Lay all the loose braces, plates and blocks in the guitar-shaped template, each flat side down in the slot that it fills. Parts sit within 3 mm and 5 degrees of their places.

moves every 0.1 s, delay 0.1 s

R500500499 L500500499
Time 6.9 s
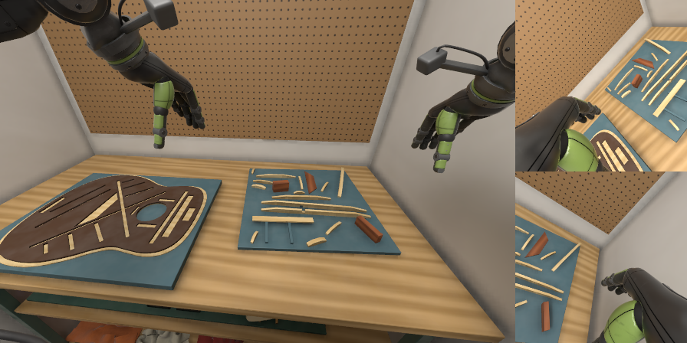C530 R588542342500600500534500594096t515488623i521606624m504606625r487607622l472604602e601552275 L461532341499600500466500406096t515512623i521394624m504394625r487393622l472396602e395507275 E521530

R500499499 L500498499
R500494499e500493500 L500494499e500493500
R500487499e500486500 L500487499e500485500
R500480499e500480500 L500480499e500480500
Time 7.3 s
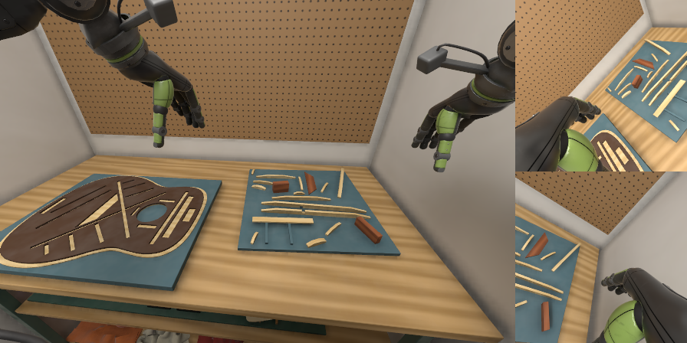C530 R588540342500600500534500594096t515488623i521606624m504606625r487607622l472604602e601552275 L461530341499600500466499406096t515512623i521394624m504394625r487393622l472396602e395507275 E521530

R501476499e499476500 L500476499e501478500
R501475499e499476500 L501476499e502477500
R500477499e499477500 L501477499e501478500
R500479499e500479500 L500479499e500479500
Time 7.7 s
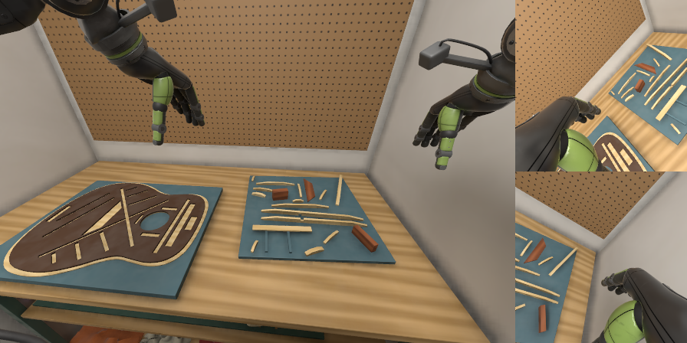C531 R589540342500600500535500594096t515488623i521606624m504606625r487607622l472604602e601552275 L462530342499600500465499406096t515512623i521394624m504394625r487393622l472396602e396508276 E521530

R500480499e500479500 L500480499e500479500
R500481499e500480500 L500480499e500480500
R500481499e500481500 L500481499e500480500
R500480499e500480500 L500480499e500480500
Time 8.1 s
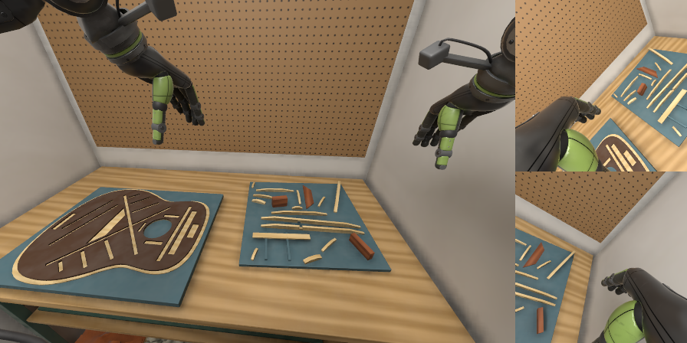C530 R588540342500600500535500594096t515488623i521606624m504606625r487607622l472604602e601552276 L461530342499600500466499406096t515512623i521394624m504394625r487393622l472396602e396508276 E521530

R500481499e500481500 L500481499e499480500
R500481499e501480500 L500481499e499480500
R500480499e501480500 L500481499e499480500
R500483499e501482499 L500484498e499481500
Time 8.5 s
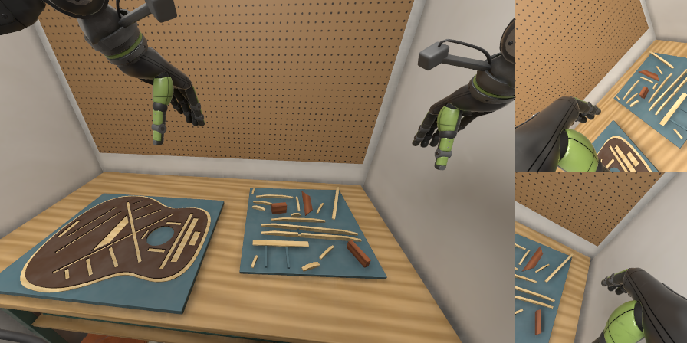C530 R589538341500600500535500593096t515488623i521606624m504606625r487607622l472604602e601549274 L463528342499600500465499406096t515512623i521394624m504394625r487393622l472396602e396505276 E521530

R500490499e502489499 L500490498e498486500
hold
hold
R500500498
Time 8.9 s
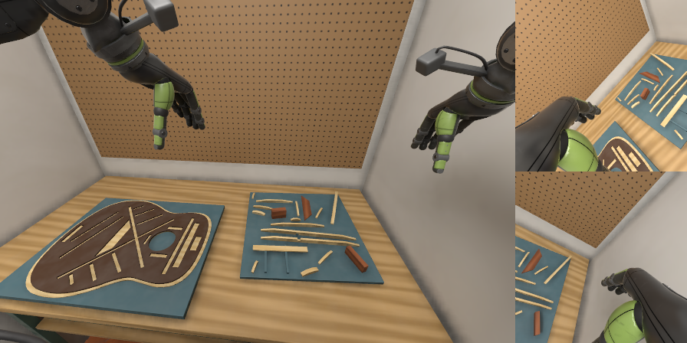C530 R589541341500600500536500593096t515488623i521606624m504606625r487607622l472604602e601552274 L462531342499600500465499406096t515512623i521394624m504394625r487393622l472396602e395507276 E521530

hold
hold
E496501
E478507
E447517
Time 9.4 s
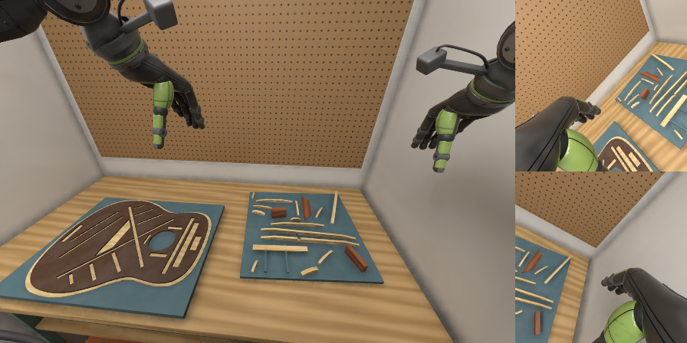C530 R591541343500600500535500594096t515488623i521606624m504606625r487607622l472604602e604552276 L464532343499600500465499406096t515512623i521394624m504394625r487393622l472396602e397507276 E520530

E413528
E385536
E371540
E374539
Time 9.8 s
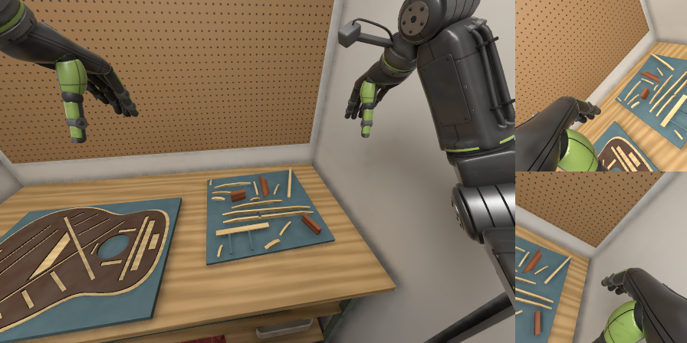C535 R558542361500600500512500599096t515488623i521606624m504606625r487607622l472604602e586553299 L435532331499600500488499401096t515512623i521394624m504394625r487393622l472396602e386508251 E503536

E393534
E425523
hold
hold
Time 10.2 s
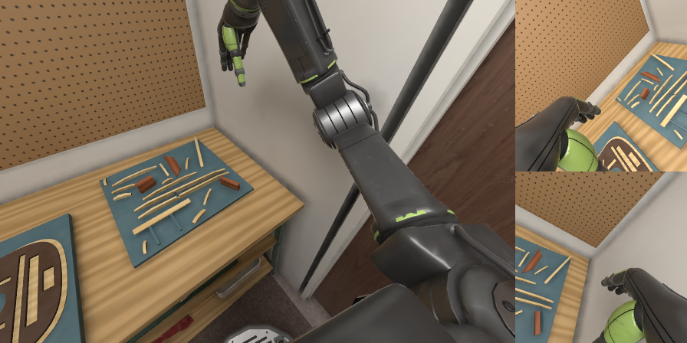C544 R485536374500600500461500592096t515488623i521606624m504606625r487607622l472604602e540547335 L393526287500600499539499408096t515512623i521394624m504394625r487393622l472396602e390502194 E475545

hold
hold
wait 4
Ri501500500r500492501l500499501
Ri502500500m501500500r500462496l502480507
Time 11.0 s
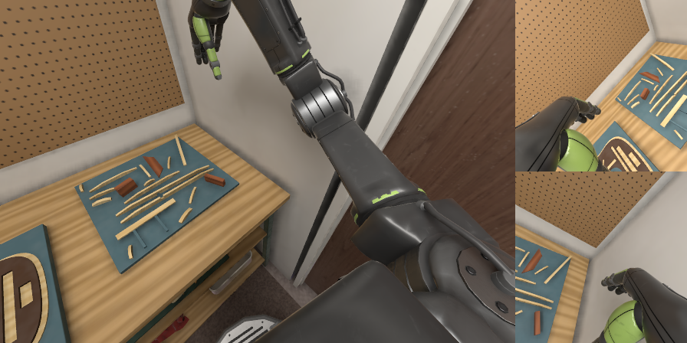C546 R473534374500600500452500588096t515488623i521606624m504606625r487606622l472604602e532544339 L389524278500600499548499412096t515512623i521394624m504394625r487393622l472396602e395499185 E471546

Rm502500500r502438470l505448498
Rm502500500r503449450l507439471
Ri501500500r503477453l505462452
Rl502489465
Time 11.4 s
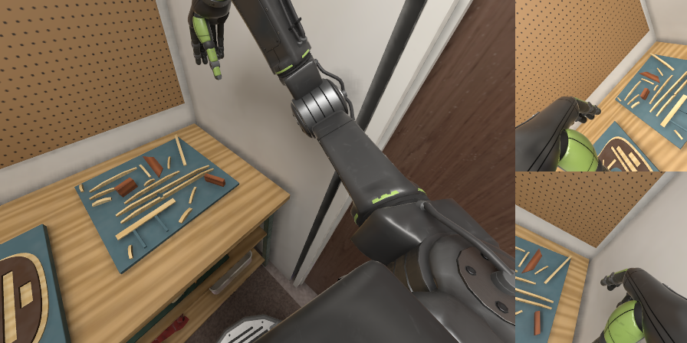C546 R473534374500600500452500588096t515488623i523606624m506606625r490541581l478541587e532544339 L389524278500600499548499412096t515512623i521394624m504394625r487393622l472396602e395499185 E471546

Rr500500492l500501484
hold
R499503498500498500500t500511501i500485501m500488500r500500499l500500497 L502502499500501499500
R496508497500495500500t500512501e505504501 L504507500501503497500
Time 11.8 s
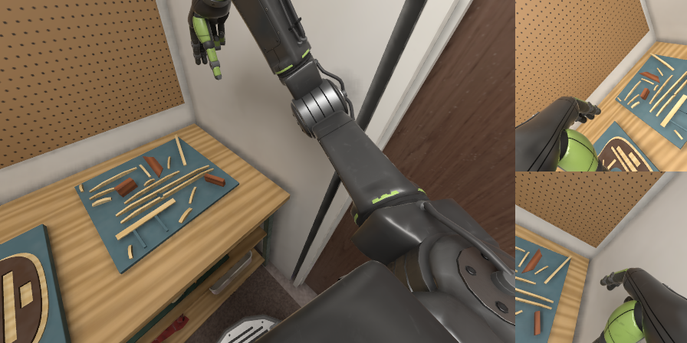C546 R473534374500600500452500588096t515488623i524605624m506606625r490540567l479539561e532544339 L389524278500600499548499412096t515512623i521394624m504394625r487393622l472396602e395499185 E471546

R492516496500492500500t500514501i500488500m500488500e512505502 L506514501502506494500
R489522494500488500500t500512500i500489500m500488500e516506503 L508519501503509492500
R486528492500485500500t500512500i500488500m500488500e514509503 L511524499503511490500
R483532491500483501500t500512500i500489500m500488500e510516503 L512528498504512489500
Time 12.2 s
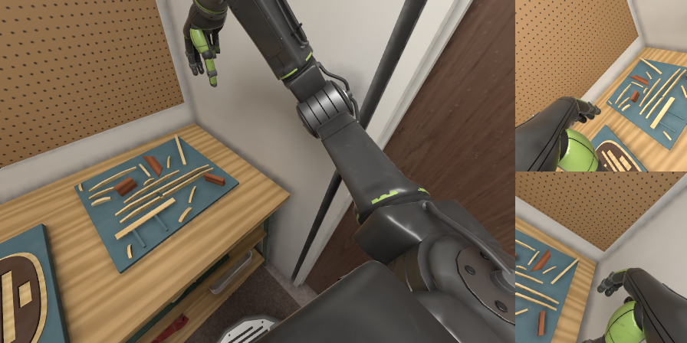C546 R469539372500600500442500582069t515504625i524587626m506590625r490540566l478539560e536546340 L392528279508600501540498408096t515512623i521394624m504394625r487393622l472396602e391504184 E471546

R482537491499482501500t500511500i500488500m500488500e503522501 L513532496504512488500
R503500501500500500500t500510500i500488500m500488500 L502499501500499501500
Rt500509500i500489500m500488500 L497486502498494506500
Rt500510500i500494500m500493500
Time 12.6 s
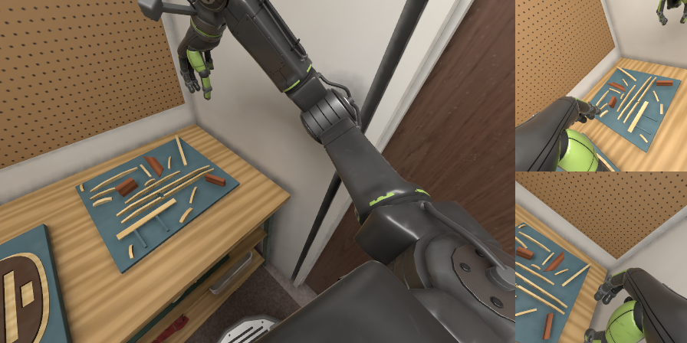C546 R466549369501600501433500574036t515520625i524569626m506572626r490540566l478539560e538552339 L396538277516599503532498405096t515512623i521394624m504394625r487393622l472396602e389513180 E471546

Rt500509500i500496500m500494500 L501501500
Rt500504500
R502501501t500502499i500498499m500498499 L502500500
R497509498500495501500t500501500i500500499m500499500
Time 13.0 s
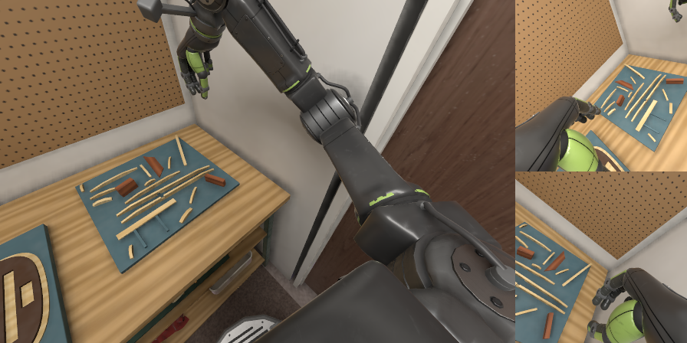C545 R466546371501600501433500574021t515529625i524564626m506565626r490540566l478539560e538549341 L395535279516599503532497405096t515512623i521394624m504394625r487393622l472396602e388511183 E471546

R489521493500487501500i500501500
R485529491500482500500
R483530490500481500500
R482529489500481500500
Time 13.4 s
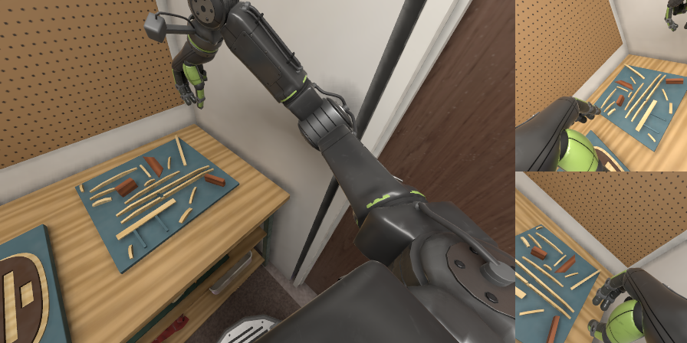C545 R461554369500600501422500562020t515529625i524564625m506564626r490540566l478539560e537555341 L395535279516599503532497405096t515512623i521394624m504394625r487393622l472396602e387511183 E471546

R482529489499481501500
R483533489499482501500
R485539490500483501500
R486543491500484500500
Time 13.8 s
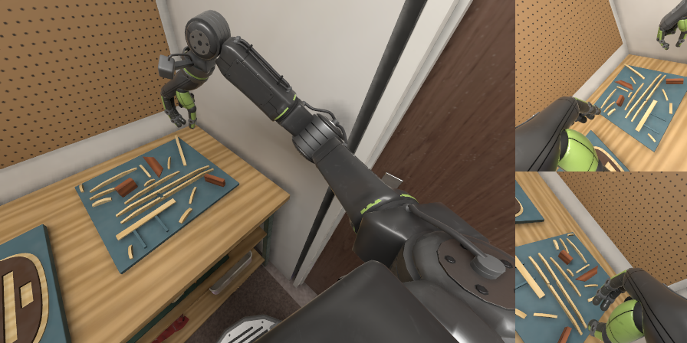C546 R453567364500600500408500538020t515529625i524564625m506564626r490540566l478539560e535563339 L395535279516599503532497405096t515512623i521394624m504394625r487393622l472396602e388511182 E471546

R486544492500485500500
R485543491500485501500
R486543491500485501500
R491542494500489501500
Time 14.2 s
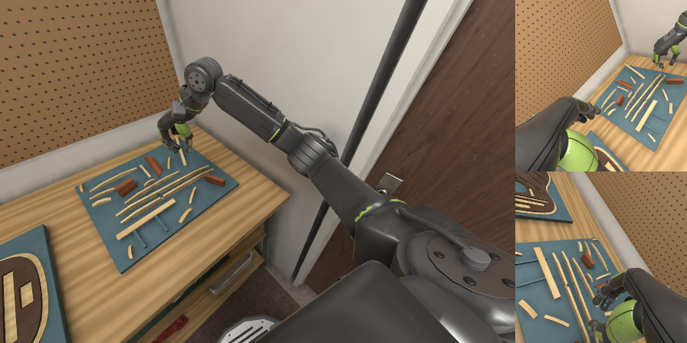C546 R446586361500600501401500515020t515529625i524564625m506564626r490540566l478539560e533573336 L395535279516599503532497405096t515512623i521394624m504394625r487393622l472396602e387511182 E471546

R497540497
R500539499
R501539499
R501540499
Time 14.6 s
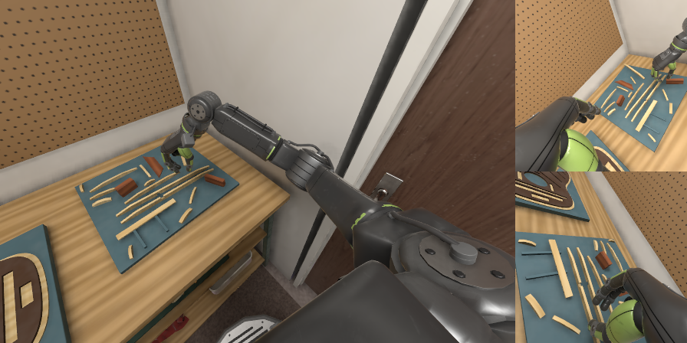C546 R443604359499600500400499505020t515529625i524564625m506564626r490540566l478539560e533582333 L395535279516599503532497405096t515512623i521394624m504394625r487393622l472396602e388511182 E471546

R501540499500500500500e506514494
R501536500e504512494
R502532500
R501530499
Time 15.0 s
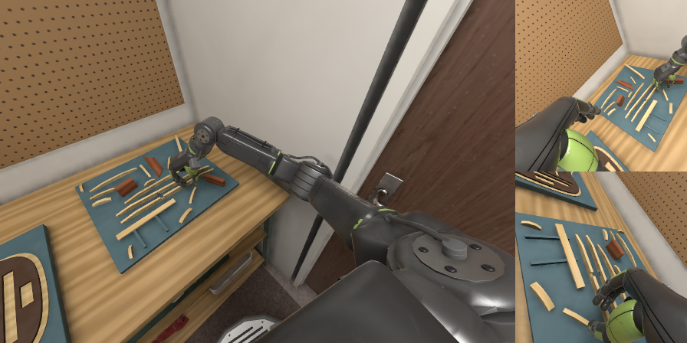C546 R443621359500600500400500505020t515529625i524564625m506564626r490540566l478539560e535589330 L395535279516599503532497405096t515512623i521394624m504394625r487393622l472396602e388511182 E471546

R501529499
R501521499
hold
hold
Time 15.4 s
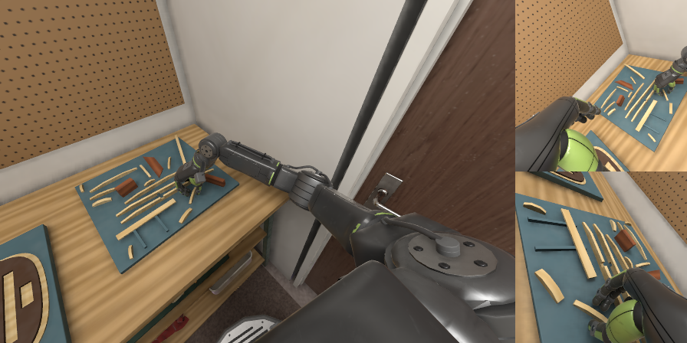C546 R443632359500600500400500505020t515529625i524564625m506564626r490540566l478539560e535594328 L395535279516599503532497405096t515512623i521394624m504394625r487393622l472396602e387511182 E471546

hold
R501500500t500503500i500498500m500497500
Rt500506500i500495500m500494500
R501501500i500495500
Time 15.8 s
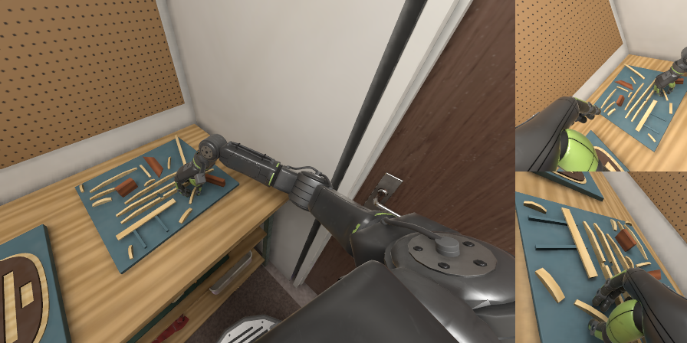C546 R443633360500600501400500505017t515531625i524563625m506562626r490540566l478539560e535594327 L395535279516599503532497405096t515512623i521394624m504394625r487393622l472396602e387511182 E471546

Rt500505500i500495500m500494500
Rt500505500i500495500m500494500
Rt500505500i500495500m500494500
Rt500502499i500499500m500498499
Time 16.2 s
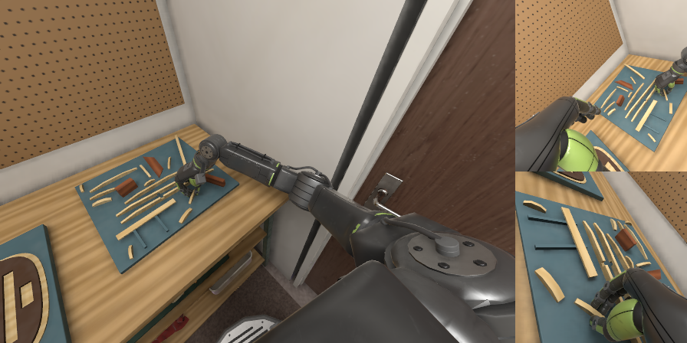C546 R443633360500600501400500505005t515536625i524557626m506556626r490540566l478539560e535594327 L395535279516599503532497405096t515512623i521394624m504394625r487393622l472396602e387511182 E471546

Rt500507498i499498499m500497498r500500499l500500499
Rt501510496i499497498m500496497r500500497l501500497
Rt500509497
Rt500509497i499495499m500495498r500500497l501501497
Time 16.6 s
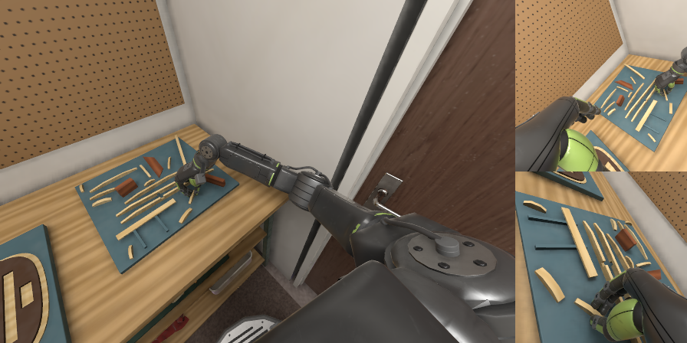C546 R443633360500600501400500505004t515537625i524557625m506555626r490540564l479539558e535594327 L395535279516599503532497405096t515512623i521394624m504394625r487393622l472396602e387511182 E471546

Rr500500497
Rr500500497l500500498
Rr500500497l500500498
hold
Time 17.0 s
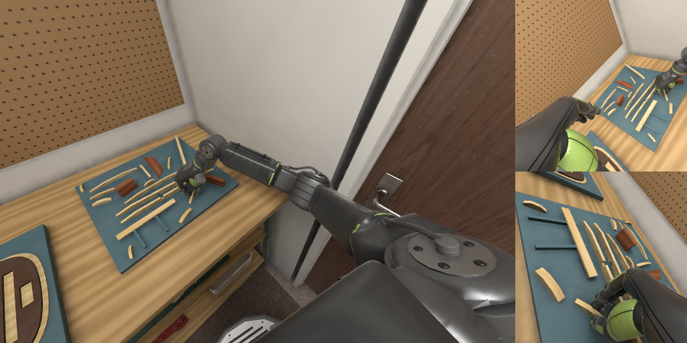C546 R443633360500600501400500505004t515537625i524556626m507555626r491540561l479539555e535594327 L395535279516599503532497405096t515512623i521394624m504394625r487393622l472396602e387511182 E471546

hold
Rr499501499l500501499
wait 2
R501498499r500501499l500501499
R501494499
R501487500
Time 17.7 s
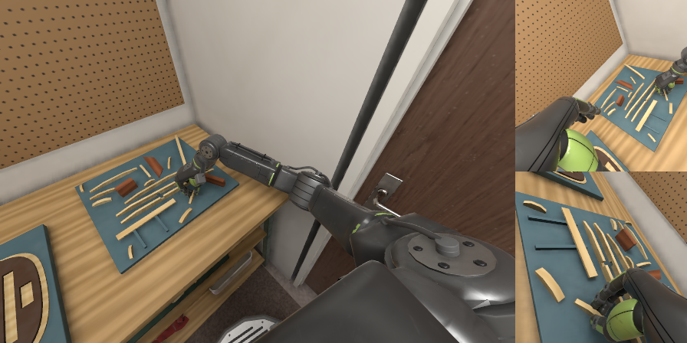C546 R443632359500600500400500505004t515537625i524556626m507555626r490541558l478541553e535594327 L395535279516599503532497405096t515512623i521394624m504394625r487393622l472396602e387511182 E471546

R501481499
R500475499
R500471499
R501472499
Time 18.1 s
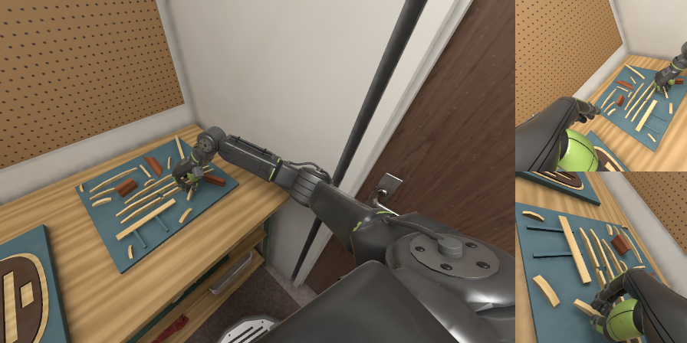C546 R443623359499600501400499505004t515537625i524556626m507555626r490541558l478541552e535590330 L395535279516599503532497405096t515512623i521394624m504394625r487393622l472396602e387511182 E471546

R502477499
R502483500
R501489500
R501495499
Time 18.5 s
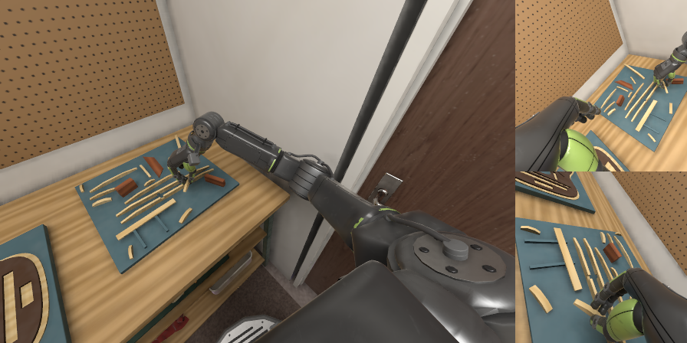C546 R443614359499600501400499505004t515537625i524556626m507555626r490541558l478541552e534587331 L395535279516599503532497405096t515512623i521394624m504394625r487393622l472396602e387511182 E471546

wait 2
R501500500
hold
Rt501508498r500501499 B500502502
B500508512
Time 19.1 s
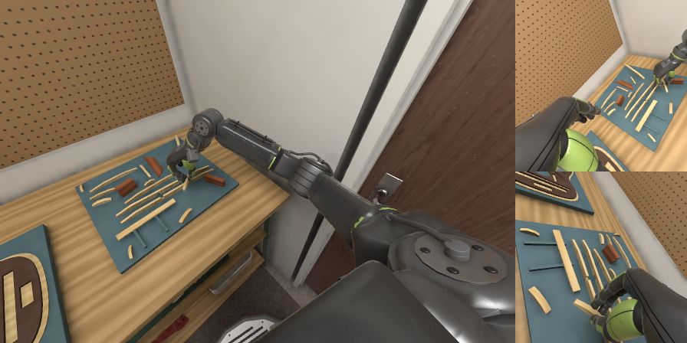C546 R443613359500600500400499505004t515537625i524556626m507555626r490541558l478541552e534586332 L395535279516599503532497405096t515512623i521394624m504394625r487393622l472396602e387511182 E471546

B500520527
B499532543
B499542555
B498548564
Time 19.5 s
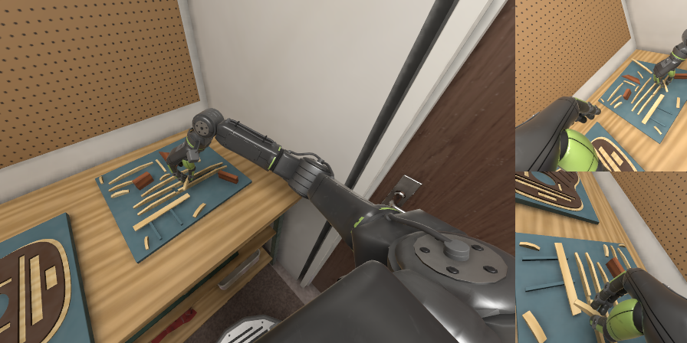C546 R434616356499600500400499503004t515537625i524556626m507555626r490542557l478542552e525589330 L388538275515599503534497406096t515512623i521394624m504394625r487393622l472396602e381514177 E471546

B498551568
B497550568
B498546562
B498540553
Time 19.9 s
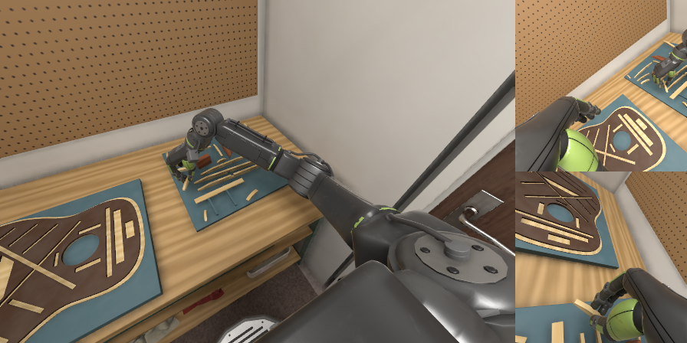C546 R436616353500600500400500503004t515537625i524556626m507555626r490542557l478542552e529590328 L390539272516599503534497406096t515512623i521394624m504394625r487393622l472396602e385515175 E471546

B499530541
R503501501 B500518525
B501508511
B503508512
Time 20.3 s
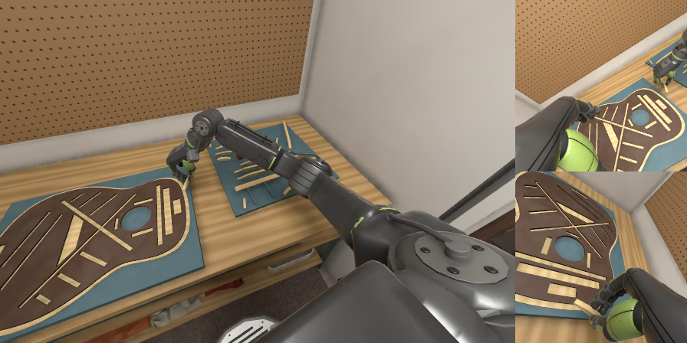C545 R438613356500600501400500503004t515537625i524556626m507555626r490542557l478542552e530586330 L391535274516599503534498406096t515512623i521394624m504394625r487393622l472396602e386511178 E471546

B508517525
B512530542
B515540555
B517547565
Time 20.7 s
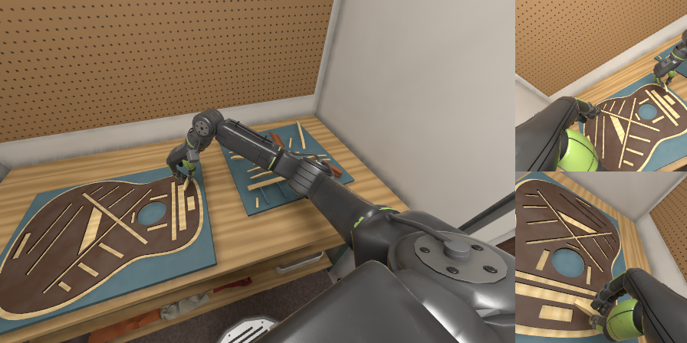C546 R439617354499600500400499503004t515537625i524556626m507555626r490542557l478542552e529591328 L392539273515599503534497406096t515512623i521394624m504394625r487393622l472396602e385516175 E471546

B519549569
B518548568
B516544563
B514538554
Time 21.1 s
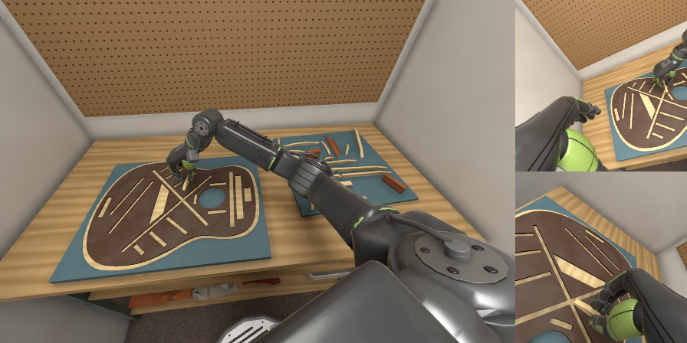C546 R436615356500600500400500502004t515537625i524556626m507555626r490542557l478542552e529588331 L390537274516599503535497406096t515512623i521394624m504394625r487393622l472396602e387513177 E471546

B512529542
B508519526
B503508510
hold
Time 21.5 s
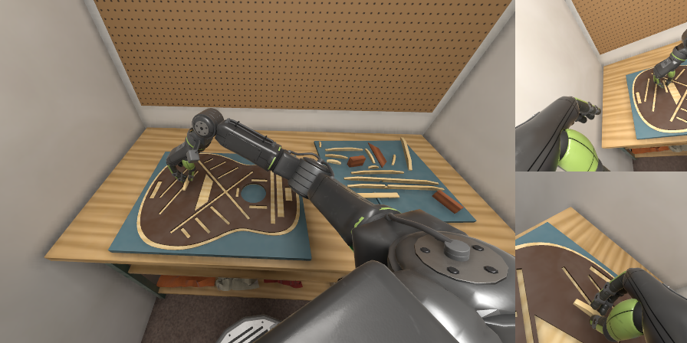C545 R438614357500600501400500503004t515537625i524556626m507555626r490542557l478542552e531588331 L392537275516599503534497406096t515512623i521394624m504394625r487393622l472396602e388512179 E471546

hold
hold
hold
hold
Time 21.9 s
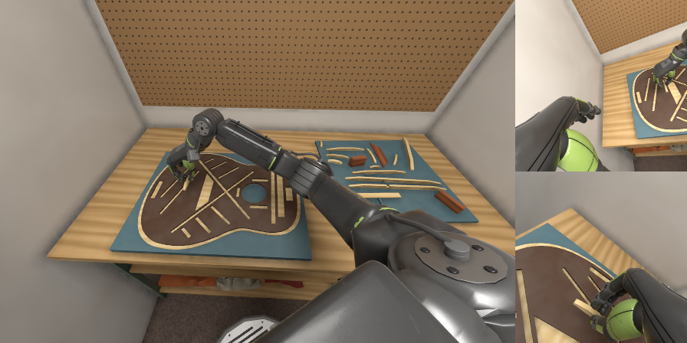C546 R442616356499600500400499505004t515537625i524556626m507555626r490542557l478542552e533590329 L394538276516599503532498405096t515512623i521394624m504394625r487393622l472396602e387514179 E471546

hold
hold
R504500504500503500500
R507500509500506501500
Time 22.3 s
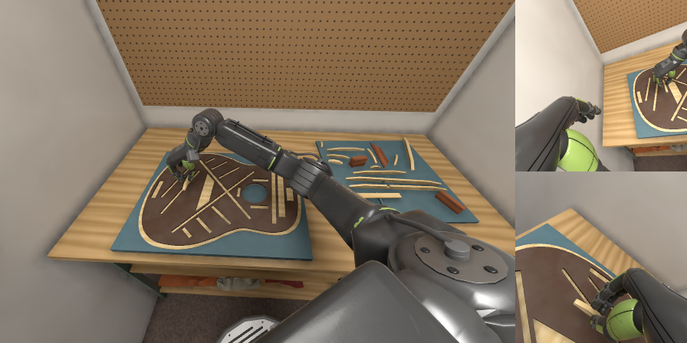C545 R440614357499600500400499504004t515537625i524556626m507555626r490542557l478542552e532588331 L393537276516599503534497406096t515512623i521394624m504394625r487393622l472396602e387512179 E471546

R510500515500510501500
R512501519500513501500
R514501522499516501500
R516501525499517501500
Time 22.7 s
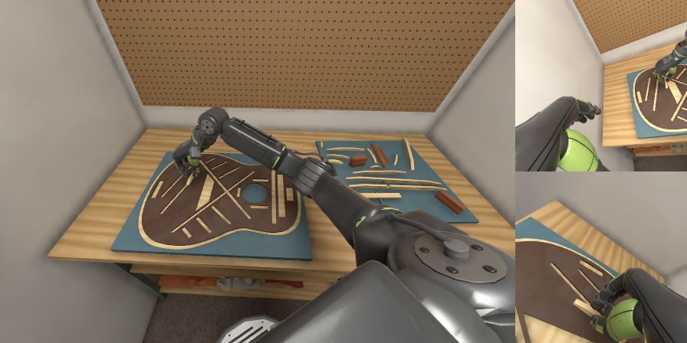C545 R443614364498600500402498518004t515537625i524556626m507555626r490542557l478542552e535588331 L393537276516599503534497406096t515512623i521394624m504394625r487393622l472396602e387512179 E471546

R516500526500518501500
R516500526500518501500
R516501526500517501500
R516503526501517501500
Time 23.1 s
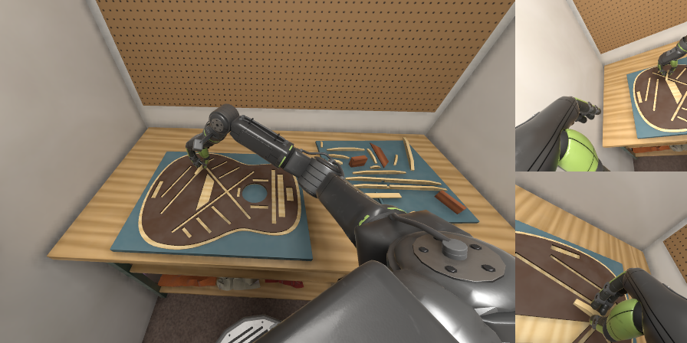C545 R450614375497600499410497543004t515537625i524556626m507555626r490542557l478542552e538588332 L393537276516599503534497406096t515512623i521394624m504394625r487393622l472396602e387512179 E471546

R517506526501518501500
R516510525500518501500
R513517521500515501500
R510522516501511501500
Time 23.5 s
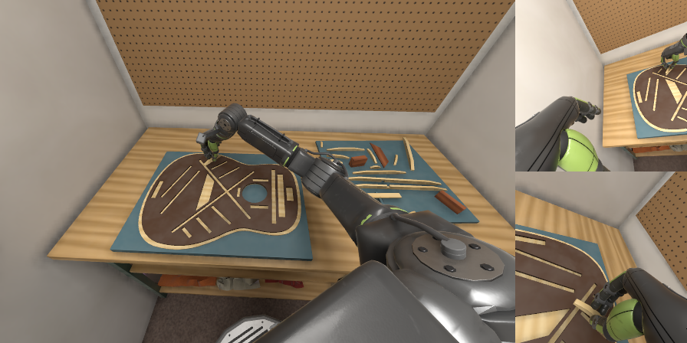C545 R457617387495600500424496565004t515537625i524556626m507555626r490542557l478542552e541588332 L393537276516599503534497406096t515512623i521394624m504394625r487393622l472396602e387512179 E471546

R506521509501506501500
R503516502
R501509499
hold
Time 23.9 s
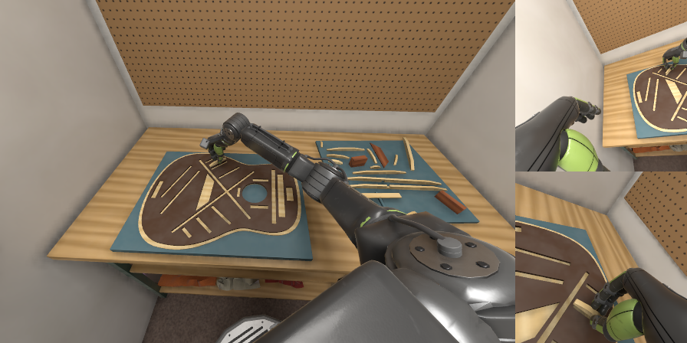C546 R460628390494600501432495574004t515537625i524556626m507555626r490542557l478542552e541594328 L392539276516599503533497405096t515512623i521394624m504394625r487393622l472396602e386515179 E471546

hold
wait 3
R502500499
hold
R501500499500501500500
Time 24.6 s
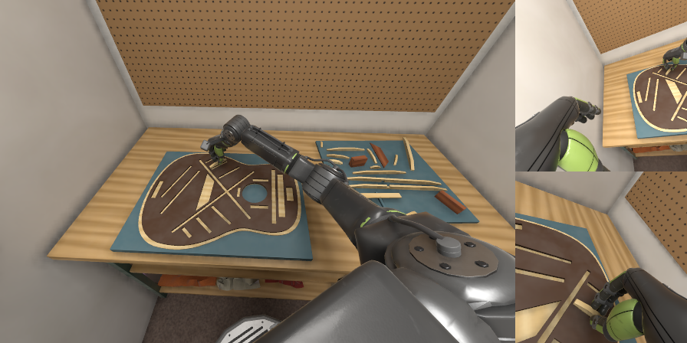C545 R459626391494600502432495573004t515537625i524556626m507555626r490542557l478542552e541592330 L393537276516599503534497406096t515512623i521394624m504394625r487393622l472396602e387512179 E471546

hold
hold
R500503503499500499500
R500505507499500498500
